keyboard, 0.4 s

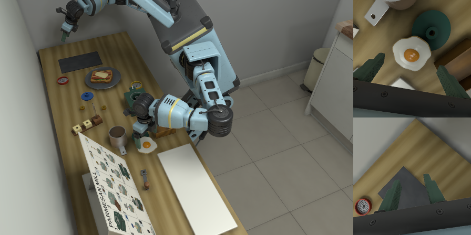R -637 989 1608, -48 87 10, 20 0 98, 45. L -130 1079 922, -1 100 0, 55 1 83, 104. Base. Camera 1137, 0 72 70, 100 0 0

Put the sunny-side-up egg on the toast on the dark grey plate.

L> f9 s2 e24
